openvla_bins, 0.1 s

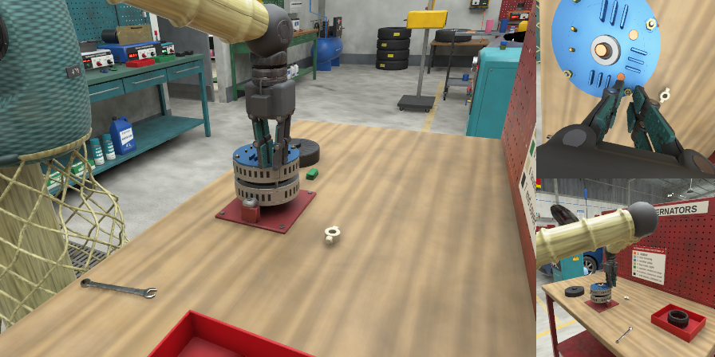R 9 -42 736, 4 91 42, 90 15 -41, 17. Camera 424, -4 -90 -42

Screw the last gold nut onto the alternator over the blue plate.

129 128 128 126 94 112 55
